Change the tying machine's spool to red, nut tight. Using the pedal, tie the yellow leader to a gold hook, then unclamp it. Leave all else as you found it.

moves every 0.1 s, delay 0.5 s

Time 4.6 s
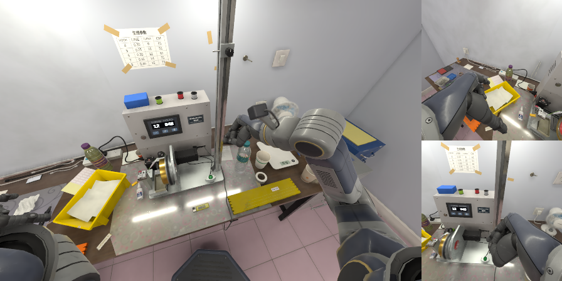C545 R513578327441581507498490599000t521544580i517548624m506543575r490540566l478539560e596598290 L397582277519581555593503463071t515512623i515395624m506457574r491460566l479461560e421600188 E503546

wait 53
R494506493505497497500 Lt500498501i500506502
R487513487510494493500 Lt500490502i500516502
R484516484512493492500 Lt500488501i500516501
R484516483512493492500 Lt500487501i500511500
R484516483512493492500 Li500510499
R484516484512493492500 Li500511500
R484517484512493492500e497503498 Lt500497498i500512500
R484517484512493492500 Lt500493499i500512500
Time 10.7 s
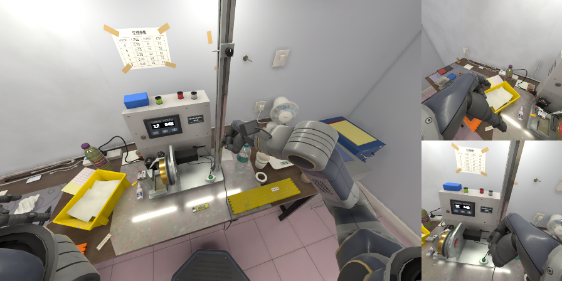C545 R509582324446583512491480598000t521544580i517548624m506543575r490540566l478539560e595600289 L397582277519581555593503463060t515507624i515407626m506457574r491460566l479461560e421600187 E503546

R484517483512493492500 Lt500490500i500510500
R484516483511493492500 Lt500489500i500505500
R486515485510494492500 Lt500489500i500503500
R488513488509495493500 Lt500490500
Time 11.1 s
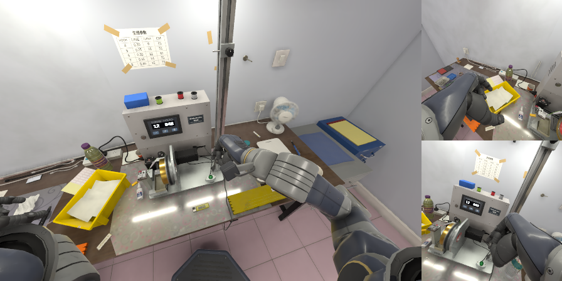C545 R502589318455586522477465591000t521544580i517548624m506543575r490540566l478539560e593604287 L397582277519581555593503463042t515496625i515421625m506457574r491460566l479461560e421600188 E503546

R493507493506497496500 Lt500498499i500504499
R498502497 Lt501487497i502516496m500500498r500500498l500500498
Lt500496500i499500500m500499500r499500500l500501500
Li499495501
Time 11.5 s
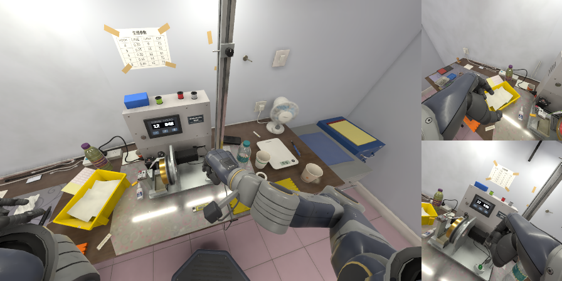C545 R495597311463587533463453580000t521544580i517548624m506543575r490540566l478539560e591606287 L397582277519581555593503463025t515485625i515431625m506457574r491460566l479461560e421600188 E503546

Lt500497500i500499500m500500501r499500500l501500500
Lt499500500i500497500r500500501l501500500
R501500499 L501499498
Li499496501
